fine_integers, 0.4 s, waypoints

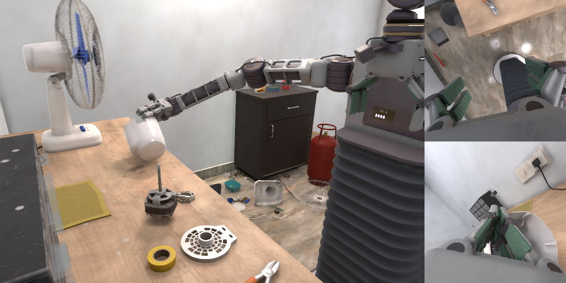R 659 -655 174, 79 60 12, 41 -37 -83, 2. L 437 135 322, -1 0 -100, 0 -100 0, 112. Camera 1003 439 490, -48 -80 -36, -86 51 0
65910,-65492,17387,-15471,2696,-11995,239,43670,13463,32238,-31393,-10,87,11200

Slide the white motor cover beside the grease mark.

67209,-57105,19927,-18012,-1681,-12262,0,43675,13480,32225,-31412,-10,79,11200
